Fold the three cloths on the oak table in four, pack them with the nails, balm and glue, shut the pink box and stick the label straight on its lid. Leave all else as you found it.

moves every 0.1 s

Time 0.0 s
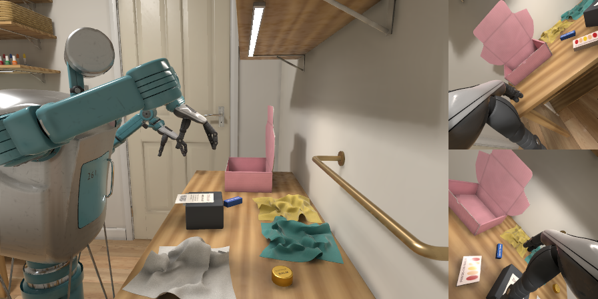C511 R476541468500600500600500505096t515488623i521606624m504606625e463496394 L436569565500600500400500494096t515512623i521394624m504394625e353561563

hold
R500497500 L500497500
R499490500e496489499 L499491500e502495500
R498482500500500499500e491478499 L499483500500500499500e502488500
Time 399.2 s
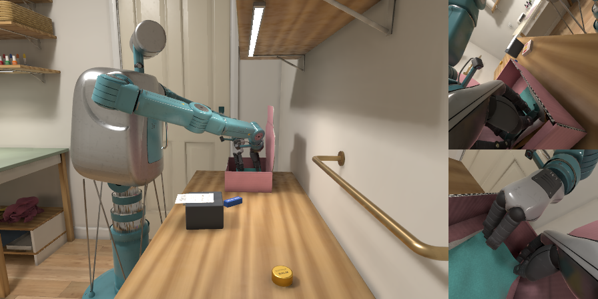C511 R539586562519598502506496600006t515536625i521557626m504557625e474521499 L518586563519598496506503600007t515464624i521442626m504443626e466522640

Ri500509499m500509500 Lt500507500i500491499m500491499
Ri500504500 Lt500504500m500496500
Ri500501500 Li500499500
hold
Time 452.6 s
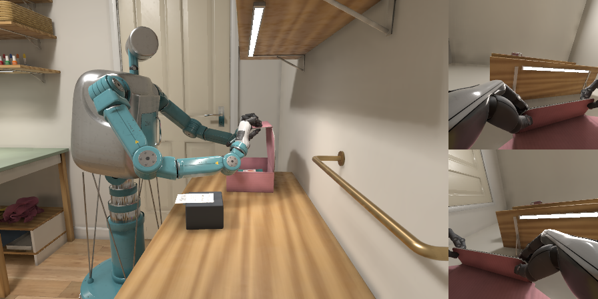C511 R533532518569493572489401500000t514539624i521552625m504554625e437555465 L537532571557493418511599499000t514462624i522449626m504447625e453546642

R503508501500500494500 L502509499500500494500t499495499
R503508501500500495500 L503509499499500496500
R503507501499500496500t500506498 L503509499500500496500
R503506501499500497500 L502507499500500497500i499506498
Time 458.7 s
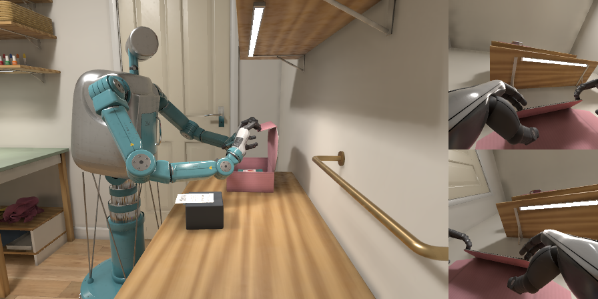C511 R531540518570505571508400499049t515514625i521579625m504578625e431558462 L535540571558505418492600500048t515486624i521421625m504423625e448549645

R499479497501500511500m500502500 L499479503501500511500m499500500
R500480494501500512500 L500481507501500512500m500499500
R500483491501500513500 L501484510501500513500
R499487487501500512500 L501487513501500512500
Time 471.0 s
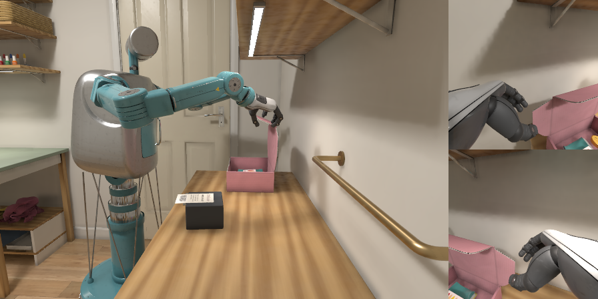C511 R535524485513576564599490492040t515519624i521574625m504574625e439509431 L543524603504576436401511507040t515481624i521426626m504426625e454509667

hold
L500500500
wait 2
R505500500 L505501500499500501500
R510501500501500501500 L511501500
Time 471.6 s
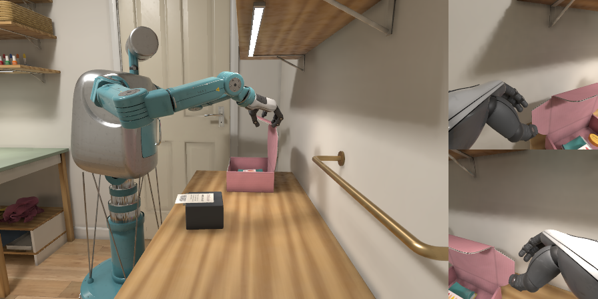C511 R536524485513576564599490492040t515519624i521574625m504574625e440509431 L543524603502576435401510508040t515481624i521426626m504426625e454509666

R515503499502500503500 L518502498499500502500
R519504499502500504500 L522504498498500504500
R521505498502500504500 L524506497498500505500
R521507499502500504500 L524508497498500505500
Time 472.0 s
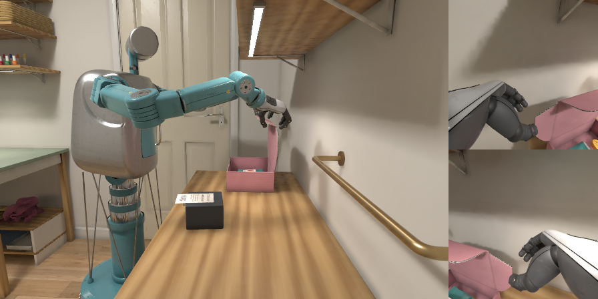C511 R542525484510575566599494492040t515519624i521574625m504574625e446510437 L551525603499575434400506508040t515481624i521426626m504426625e462509658

R519511500503500505500 L521511496498500506500
R516515502503500506500 L518514495497500506500
R510517507502500504500 L510516491498500504500
R504518513501500502500 L502518487499500502500
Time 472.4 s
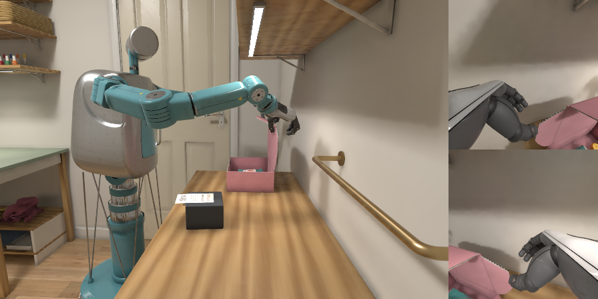C511 R549530485504572569600502492040t515519624i521574625m504574625e453511444 L559530600492572431400498509040t515481624i521426626m504426625e468510648

R501517516 L498518484
R501517517 L498517483
R501516515 L498515484
R500514513 L498514487
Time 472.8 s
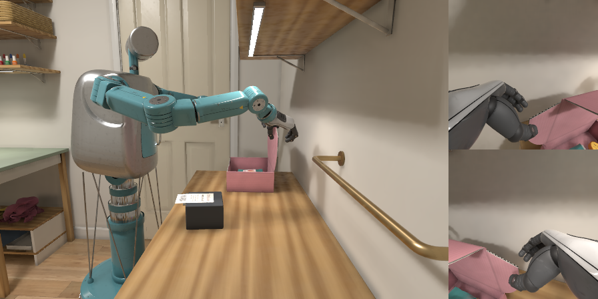C511 R550537492503572569600503492040t515519624i521574625m504574625e454514446 L558537594491571431400497509040t515481624i521426626m504426625e468514647

R500510510 L499510490
R500507507 L499507493
R500504504 L500504497
hold
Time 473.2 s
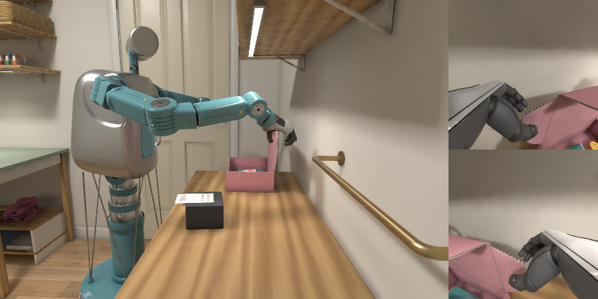C511 R550541495503572569600503492040t515519624i521574625m504574625e454516447 L558541590492571431400497509040t515481624i521426626m504426625e468515646

R500500500 L500500500
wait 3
Rt500503500i500497500m500498500 Lt500496500i500504500m500503500
Rt500505500i500495500m500495500 Lt500494500i500506500m500505500
Ri500495500 Lt500494500i500506500
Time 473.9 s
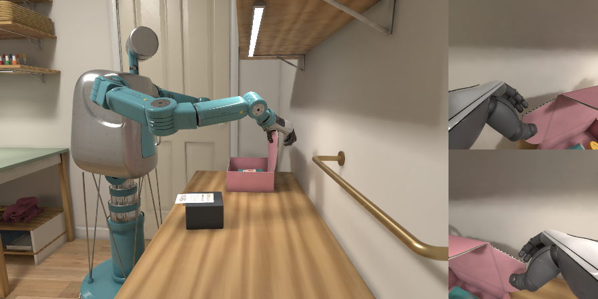C511 R550541495503572569600503492035t515522624i521572625m504572625e454516447 L558541590492571431400497509033t515478625i521429626m504429625e468515646

Rt500504500i500495500m500495500 Lt500495500i500506500m500505500
Rt500504500i500495500m500495500 Lt500496500i500506500m500505500
Ri500495500m500495500 Lt500496500i500506500m500505500
Rt500504500i500495500m500495500 Lt500495500i500506500m500505500
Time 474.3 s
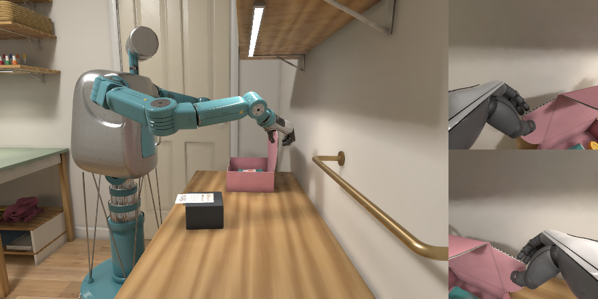C511 R550541495503572569600503492026t515526624i521566625m504566625e454516447 L558541590492571431400497509022t516473625i521436626m504434625e468515646

Rt500504500i500495500m500495500 Li500506500m500505500
Rt500504500i500495500m500495500 Lt499496500i500506500m500505500
Rt500504500i500494500m500495500 Lt499495500i500507500m500505500
Rt500504500i500494500m500495500 Lt500495500i500507500m500505500
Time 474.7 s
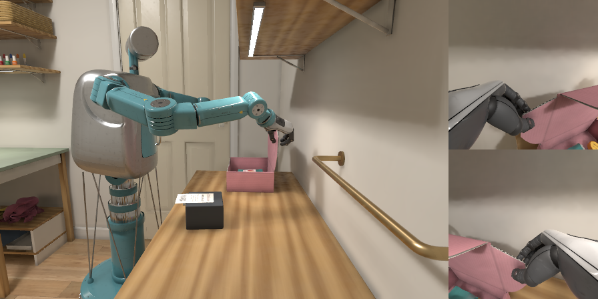C511 R550541495503572569600503492013t516531624i521559626m504559625e454516447 L558541590492571431400497509010t515467625i521444626m504441625e468515646

Rt499504500i500494500m500495500 Lt500499500i500506499m500505500
Rt499504500i500494500m500495500 Lm500505500
Rt500504500i500495500m500495500 Lm500505500
Rt500505500m500496500 Lt500495498i500502499m500500499
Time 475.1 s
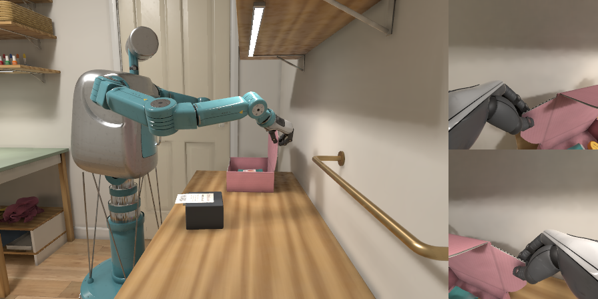C511 R550541495503572569600503492003t515535624i521553626m504554625e454516447 L558541590492571431400497509003t515466625i521449625m504446625e468515646

Rt500505500 Lt501491498i500505499m500500499
Rt500503499i500495498m500499499 Lt501489497i499507498m500500499
Rt501507497i499493497m500498498
Rt501509496i499492497m500497498 Li499508497
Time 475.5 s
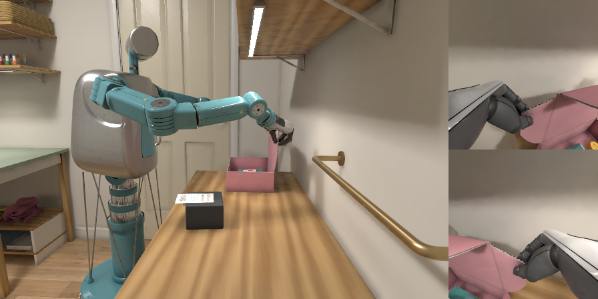C511 R550541495503572569600503492000t515536625i521551626m504552625e454516447 L558541590492571431400497509000t515463624i521450626m504447624e468515646

Lm500501500
hold
hold
hold
R500500500500502500500 L499500500500498500500
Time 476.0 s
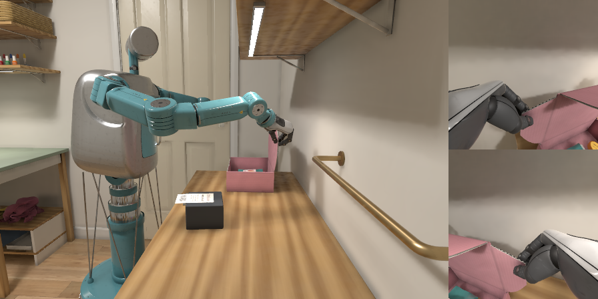C511 R550542495503572569600503492000t515537624i521550626m504551625e454516447 L558541590492571431400497508000t515463624i521450625m504448624e468515646

R498500500500505500500 L498500500500495500500
R496500500500508500500e493496489 L497500500501492500500
R495500500500510500500 L496500500501490500500e492497515
R496499501500510500500 L495500500500490500500e492496515
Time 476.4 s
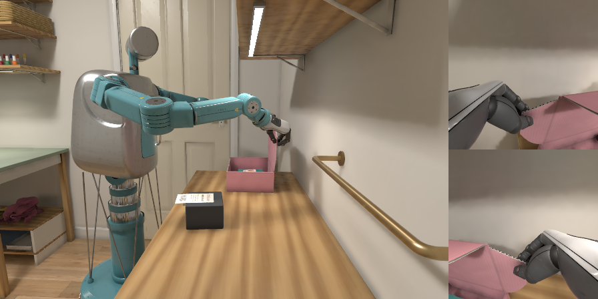C511 R549542495512572568598503480000t515537624i521550625m504552625e451515443 L557541590500572431400497496000t515463624i521451625m504447625e466515650

R496499501500510500500 L494500500500490500500
R495500502499511500500 L494500499500490500500
R494500502499511500500 L495500499500489500500
R494500502500511500500 L495500499500489500500m500502499
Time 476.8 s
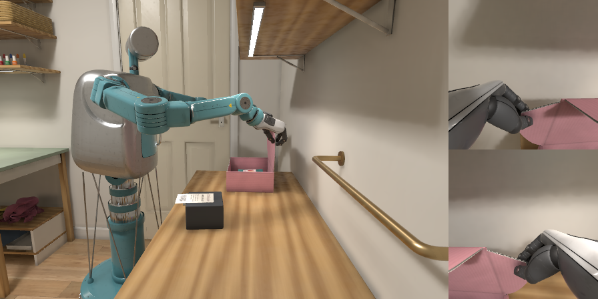C511 R547541496521573565594503467000t514537624i521549625m504553625e449515440 L555541590510572432402497482000t514463624i521451625m504447625e463514655

R495500503500511501500t503509498i499495498m501495498 L494500498500489500500
R494500504500510501500 L493500498500489500500
R494500504500510500500 L493500497500490500500m500504498
R494500505500511500500 L493500496500490500500
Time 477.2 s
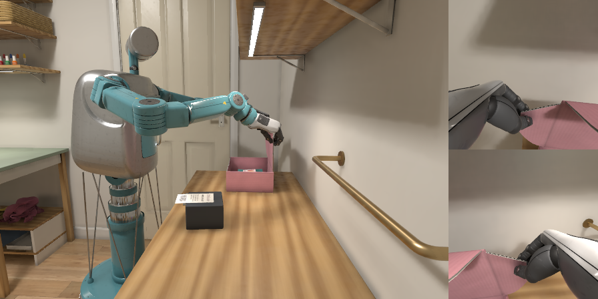C511 R545541496532573560587503451000t514537624i521549625m504553626e447516439 L553541590522573435406497465000t514463624i521451625m504446625e461515657

R494500505500511500500 L493500496500489501500
R494500507500510500500 L493500495500489501500
R494500507500510500500 L493500494500490500500
R493499508500511500500m500492496 L493500493500490500500t504492498i499507497
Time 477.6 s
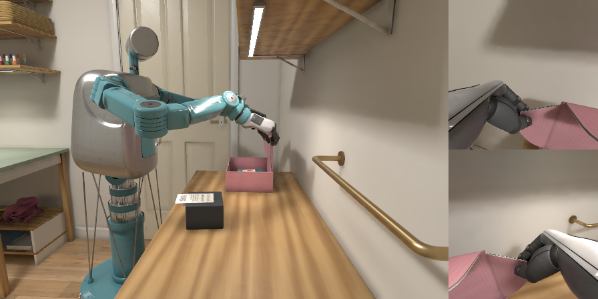C511 R543541497541573554578502437000t513538624i521550625m504554626e448517440 L550541590532573440413497451000t513463624i521451625m504445625e461516657

R493499509500511500500 L492500492500490500500
R493499511500510500500 L492499491500490500500e505501493
R494500511500510501500 L492499490500490500500t505494499i499508497m501506497
R494500511500509501500e509500510 L492500490500491500500
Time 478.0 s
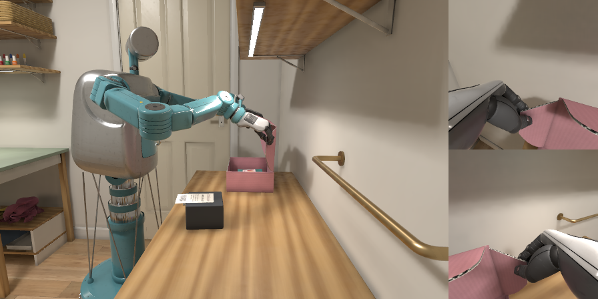C511 R541541499549574547568502427000t514538624i521551626m504553626e450519443 L548541588540573445420498439000t514462624i521449626m504446625e462517655

R495500510500508500500 L493501490500492501500
R496500509500506500500 L495500492500494501500
R497500507500504501500t503508497i500492497m501496498 L496500494500496500500
L497500496500498500500
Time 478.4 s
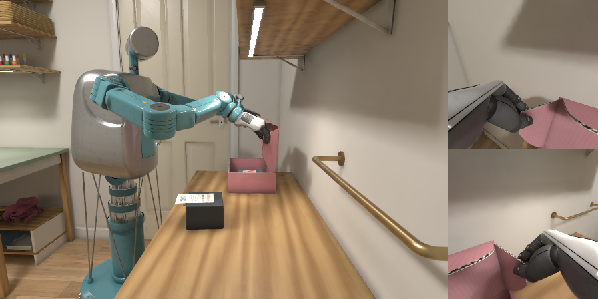C511 R539541501553574542561502421000t515537624i521551626m504551625e452519446 L546541586545573449427498432000t514462624i521450626m505447625e464518652

R499500503500500500500
L500500498
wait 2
Rt502516494i498487495m500496498
R500500501t503525489i497481491m500493496
Rt503527488i496479490m500492496
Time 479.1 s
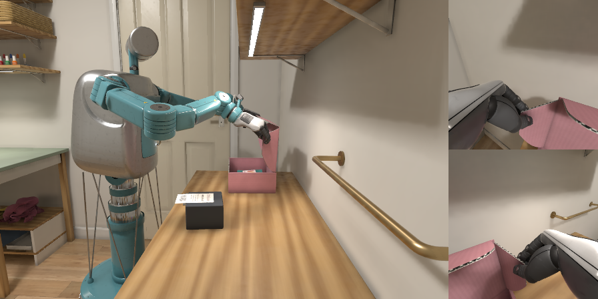C511 R539541501553573542560502420000t516538624i522551626m505550624e452519446 L546541586546573449427498431000t514462624i521450626m505447625e464518652

hold
Rt504527488
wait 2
L499500498500499501500
L498500497500497501500
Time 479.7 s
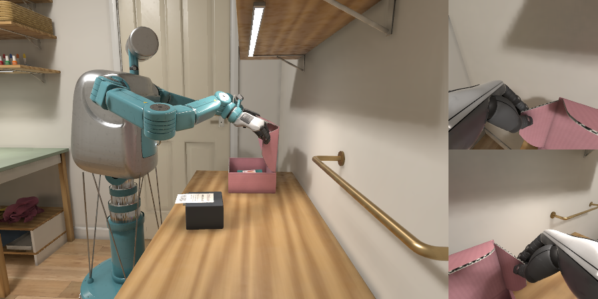C511 R539541501554573542560501420000t516538624i522551626m504550625e452519446 L546541586546573450428498431000t514463624i521450626m505447625e464518652

L497500496500495500500
L496500496500493500500
L496500495500492500500
L495500494500492500500
